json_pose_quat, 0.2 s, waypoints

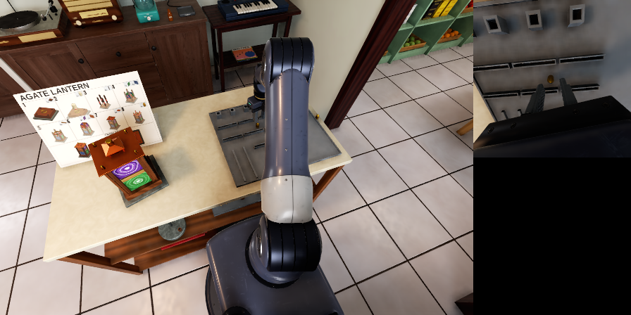R 604 -184 66, 1 0 -100, 20 -98 0, 32. Base. Camera 8 130 757, 52 -18 -84, -33 -94 0
{"arm": {"position": [0.604, -0.184, 0.066], "rotation": [0.000, -0.995, -0.100, -0.004], "gripper": 0.032}, "base": [0.000, 0.000, 0.000]}

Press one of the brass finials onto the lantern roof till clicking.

{"arm": {"position": [0.604, -0.182, 0.066]}}
